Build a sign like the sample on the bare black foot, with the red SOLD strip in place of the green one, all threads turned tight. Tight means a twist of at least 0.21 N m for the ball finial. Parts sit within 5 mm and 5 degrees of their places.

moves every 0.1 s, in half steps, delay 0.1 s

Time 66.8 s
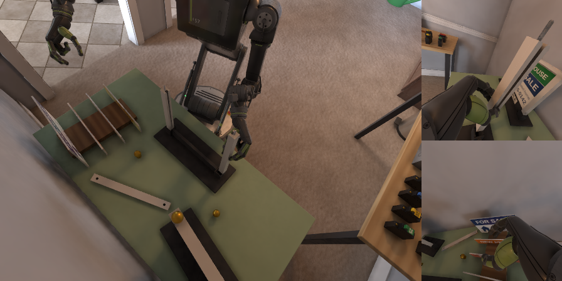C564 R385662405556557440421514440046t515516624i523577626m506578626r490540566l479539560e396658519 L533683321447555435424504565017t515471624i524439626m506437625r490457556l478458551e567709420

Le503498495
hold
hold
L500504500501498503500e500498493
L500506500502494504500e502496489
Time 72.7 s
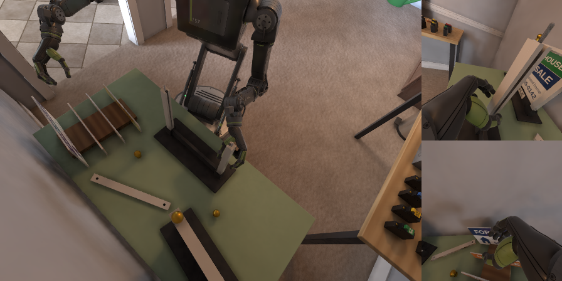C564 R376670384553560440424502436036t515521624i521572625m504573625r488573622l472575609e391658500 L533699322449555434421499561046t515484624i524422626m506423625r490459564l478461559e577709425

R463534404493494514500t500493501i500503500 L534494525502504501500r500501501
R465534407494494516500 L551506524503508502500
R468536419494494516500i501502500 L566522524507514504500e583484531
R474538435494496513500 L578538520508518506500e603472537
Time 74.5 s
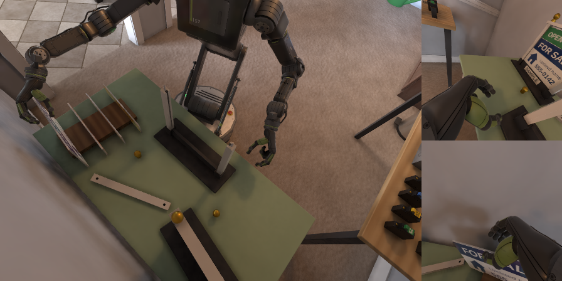C564 R364688353547564439430485430035t515522624i521572625m504572625r488573622l472575609e399670462 L566715332431557456439485578046t515484624i524422626m506422625r490460566l479461559e618693441

hold
hold
R503514502t500505500i500496500m500495500r500495500l500495500
R505528503502500501500
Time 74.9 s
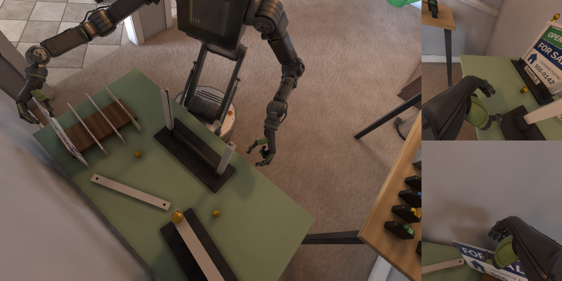C564 R364688353547564439430485430035t515522624i521572625m504572625r488573622l472575609e399670462 L566714332431557456439485578046t515484624i524422626m506422625r490460566l479461559e618693441

R505540503m500495500r500495500l500495500
R503546502501500498500t500503500i500496500m500495500r500495500l500495500
R502542501t500503500m500495500r500495500l500495500
R500530500t500503500i500497500m500495500r500495500l500495500
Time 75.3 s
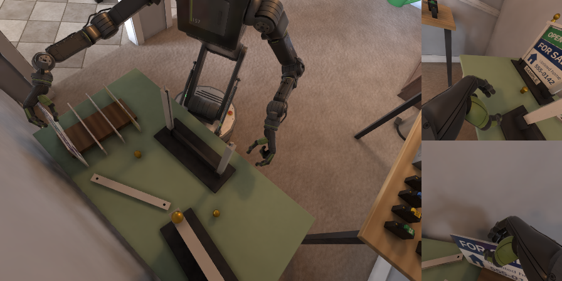C564 R365697353548564440430487430024t515527624i521567625m504565625r488565622l472568609e400673462 L566714332431557456439485578046t515484624i524422626m506422625r490460566l479461559e618693441

R502516501t500503500i500496500m500495500r500495500l501495500
Rt499504500m500495500r500495500l501495500
R501506503i500496500m500495500r500495500l500495500
Rt500504500i500496500m500495500r500495500l500495500
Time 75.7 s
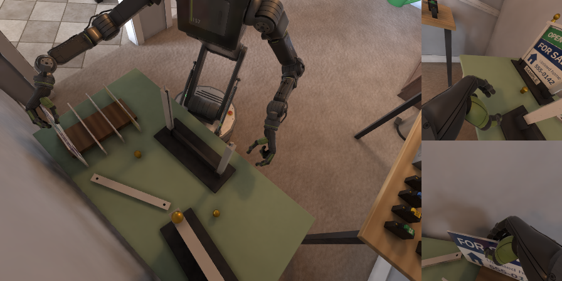C564 R365699353547565440430486430014t515531624i521562625m504559625r488559622l473561609e401674461 L566714333430557456439485578046t515484624i524422626m506422625r490460566l479461559e618693441

Rt500504500i500496500m500495500r500495500l500495500
Rt500504500i500496500m500495500r500495500l500495500
Rt500504500i500496500m500496499r500496500l500495500
Rt500504500i500496500m500499499l500497500
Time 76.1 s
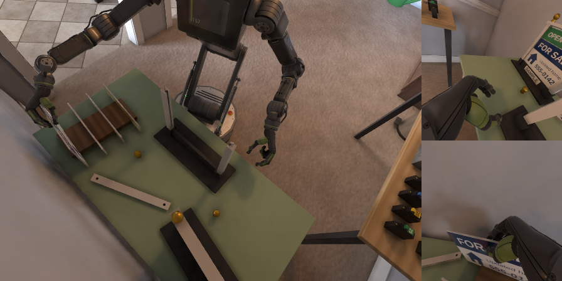C564 R364699353547565440430486430005t515535624i521558625m504553626r488553622l472555609e401674461 L566714332430557456439485578046t515484624i524422626m506422625r490460566l479461559e618693441

Rt500499500i500496500
Rt500499500i500496500
Rt500503499i499500500r500497500l500498500
Rt501517494i499495497m500496498
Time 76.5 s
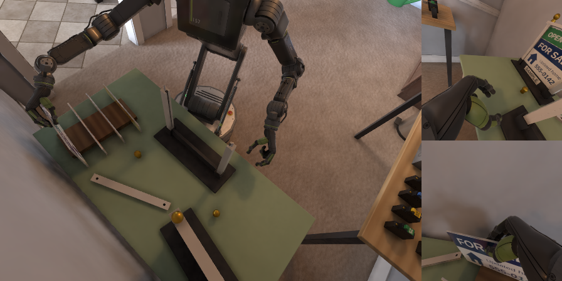C564 R364699353547565440430486430003t515535625i521554626m504553625r488551622l472553609e401674461 L566714332430557456439485578046t515484624i524422626m506422625r490460566l479461559e618693441

R502500501t503530487i499488494m500493496
R502494501t505536482i499483492m501490496r501494497
R500484500m501491495r501493496
R502470501t504533483m501490495
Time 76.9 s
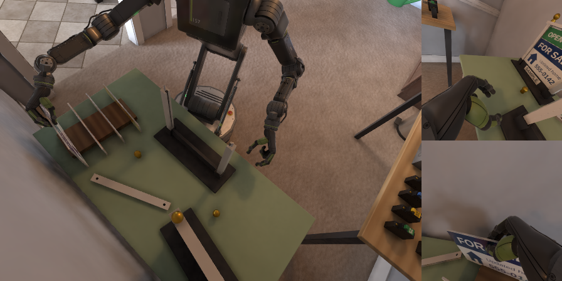C564 R364698353548565441430487430000t515539624i521554625m505553625r487551623l472551609e401674461 L566714332431557456439485578046t515484624i524422626m506422625r490460566l479461559e618693441

R506458502i499482492
R515446503
R533440500
R553438499i503480490r500499500
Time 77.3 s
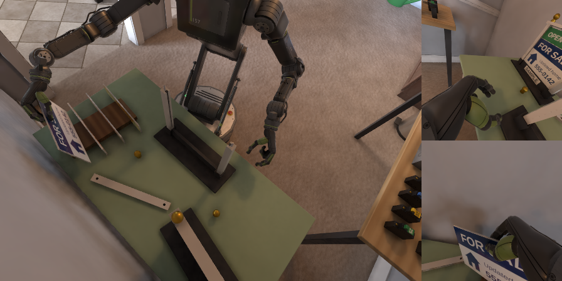C564 R367689353547565440430487430000t516540624i516555625m505552625r488546620l472551609e399672463 L566714332431557456439485578046t515484624i524422626m506422625r490460566l479461559e618693441

R573440498500498500500
R588440498
R596442496500498500500t500532483i498481491e489486512
R596440496500498500500
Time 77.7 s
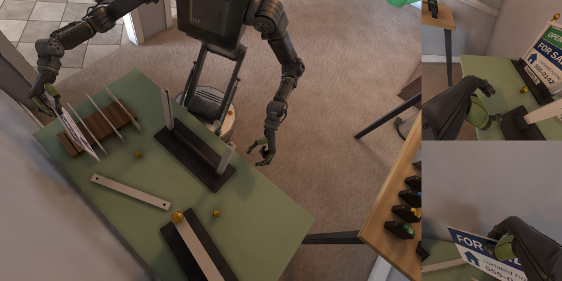C564 R383675352547565441431486429000t518540624i523554625m505552625r487548622l472551609e397670469 L566714332431557456439485578046t515484624i524422626m506422625r490460566l479461559e618693441

R594438495500496500500
R594442495
R596442496
R596440496500498500500
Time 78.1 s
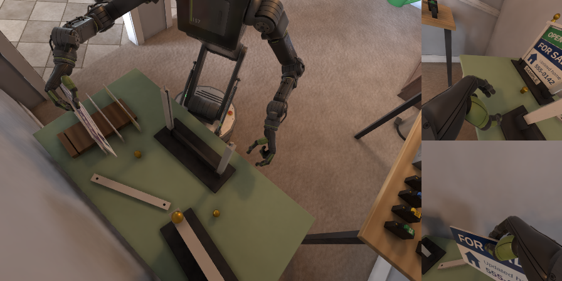C564 R403662351548565442432486428000t517540624i520555625m505552625r487548621l472551609e396668467 L566714332431557456439485578046t515484624i524422626m506422625r490460566l479461559e618693441

R593440497t499531484
R593442497500498500500
R595442498500498500500
R593442497500496500500
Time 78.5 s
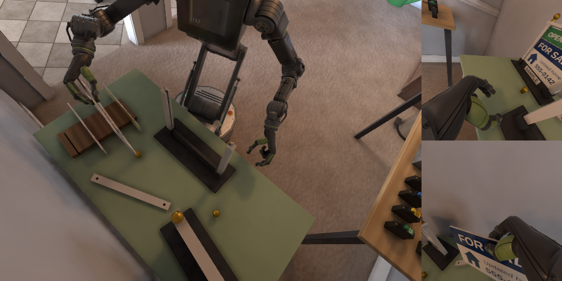C564 R424649350548566442433486428000t517540624i520555625m505552625r487548621l472551609e399667458 L566714332431557456439485578046t515484624i524422626m506422625r490460566l479461559e618693441

R593442497
R593442497
R593442497500498500500t498531484e530456429
R593442497
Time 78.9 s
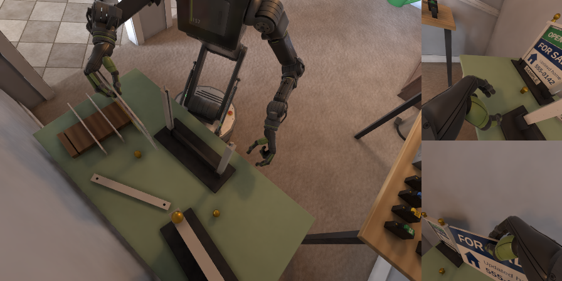C564 R445637348549566443434486426000t517540624i520555625m505552625r487548621l472551609e405662444 L566715332431557456439485578046t515484624i524422626m506422625r490460566l479461559e618693441

R592440499501498503500
R592440499
R593442497500498500500
R593442497500496500500
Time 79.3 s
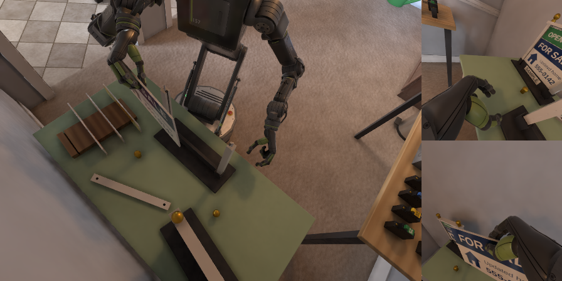C564 R465624347549567444435486425000t517540624i520555625m505552625r487548621l472551609e413652429 L566715332430557456439485578046t515484624i524422626m506422625r490460566l479461559e618694441

R592440499t497531484e548422453
R592442499e538398465
R589442499500498500500e534388477
R587446500e547396480
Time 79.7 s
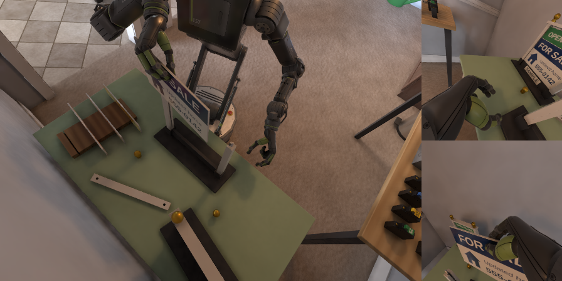C564 R486611346550567445436486424000t517540624i520555625m505552625r487548621l472551609e424636418 L566715332430557456439485578046t515484624i524422626m506422625r490460566l479461559e618694441

R577458500e554430480
R563478499e550462483
R539498499
R519516500t496531484m500490494
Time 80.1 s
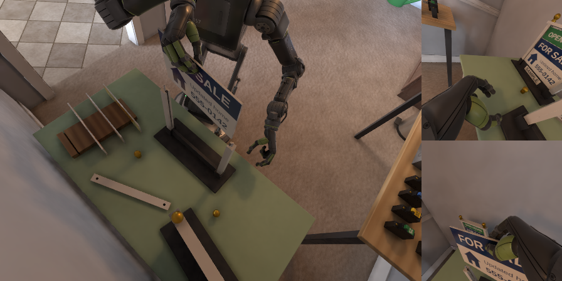C564 R502603345550567446437486424000t517540624i520555625m505552625r487548621l472551609e434621414 L566715332430557456439485578046t515484624i524422626m506422625r490460566l479461559e618693441

R505520503500498500500
R499516504
hold
hold
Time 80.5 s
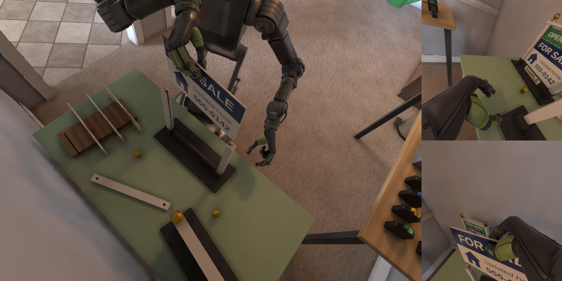C564 R503607345551568446437486423000t516540624i520555625m506552625r487548621l472551609e435622414 L566715332430557456439485578046t515484624i524422626m506422625r490460566l479461559e618693441

hold
hold
hold
R497500505
Rt495531484m499489494
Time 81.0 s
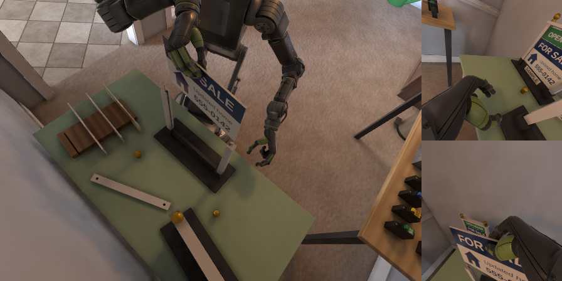C564 R503607345551568446438486423000t516540624i520555625m506552625r487548621l472551609e435623414 L566715332430557456439485578046t515484624i524422626m506422625r490460566l479461559e618693441

hold
hold
R498502503499500502500m500490495r501497498
R498502503498498503500
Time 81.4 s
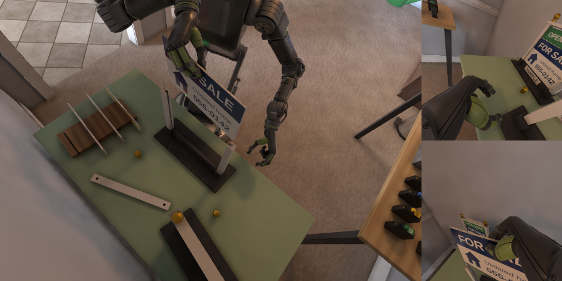C564 R503607345551568446438486423000t516540624i520555625m504552625r487548621l472551609e435623414 L566715332430557456439485578046t515484624i524422626m506422625r490460566l479461559e618693441

R498502503497496505500
R498504503497494508500t496530484i500480490m502492495r501496498
R498506503497492508500
R499504504497492508500
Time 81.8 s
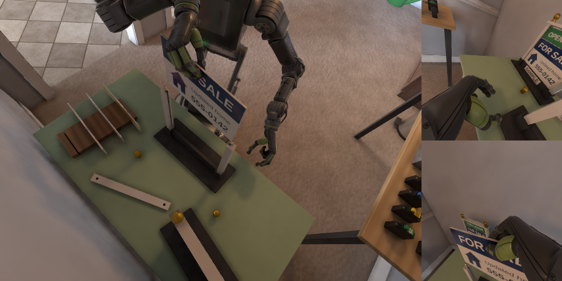C564 R503607345549569447440482422000t515540624i519555625m503551625r488548621l472551609e434623414 L566715332430557456439485578046t515484624i524422626m506422625r490460566l479461559e618693441

R501502503498494506500
R501500503498496503500t496530484i501479490m501491495
R498500503
hold
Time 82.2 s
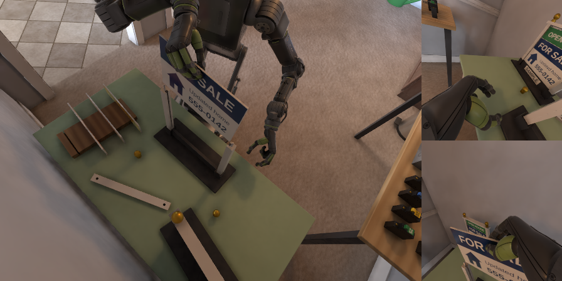C564 R503608345549570448445478419000t515540624i519555625m503552624r488548621l472551609e433623414 L566715332430557456439485578046t515484624i524422626m506422625r490460566l479461559e618693441

R498500503500500500500
hold
hold
R499500504501500498500
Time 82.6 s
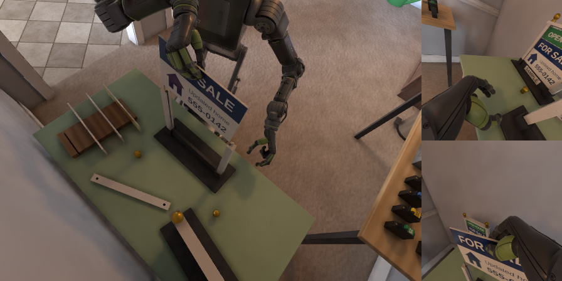C564 R503608345549570448445478419000t515540624i520555625m503552624r488548621l472551609e433623414 L566715332430557456439485578046t515484624i524422626m506422625r490460566l479461559e618693441

R498500503502500497500
R498504503502500497500
R498508503502500497500
R499510504t495530484i500480490r501497499
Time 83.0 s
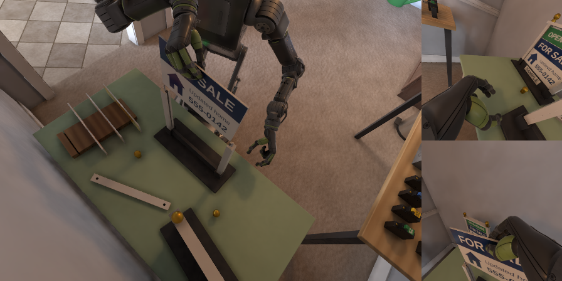C564 R503608345550570449445480419000t515540624i520555625m503552624r488548621l472551609e433624414 L566715332430557456439485578046t515484624i524422626m506422625r490460566l479461559e618693441

R499512504
R502512501
R503512499
R503510499
